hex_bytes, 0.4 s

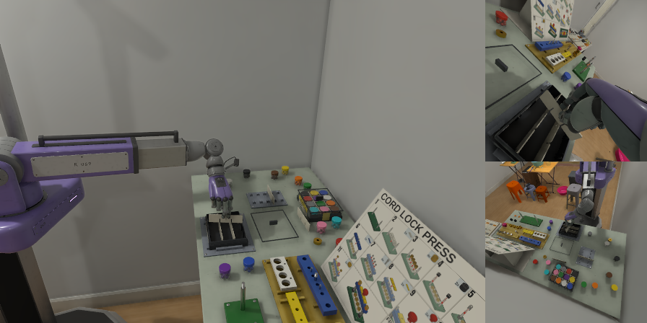R -51 654 948, 0 100 -6, 33 -6 -94, 0, tips 16 44 121, 23 60 122, 6 53 123, -8 28 64, -17 31 56. Base. Camera 1539, 1 43 90, 100 -1 0

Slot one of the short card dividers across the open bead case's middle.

7F07F581F71D7F45DEFFF800800800800800800800800800800800800800800800800800800
